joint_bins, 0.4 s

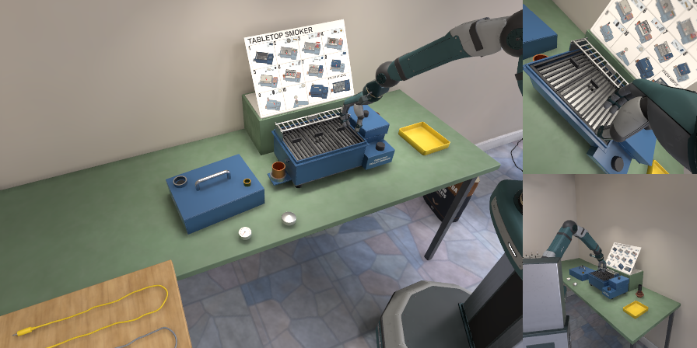R joints 43 33 99 21 11, 506 -382 229, -4 18 -98, 62 -77 -17, 38, tips 15 20 125, 24 73 125, 6 73 125. Torso joints 650. Base. Camera 652 651 960, 13 -71 -69, -99 -15 -3

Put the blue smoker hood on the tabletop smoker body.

96 129 129 147 149 101 128 128 128 128 128 128 128 128 128 128 128 128 128
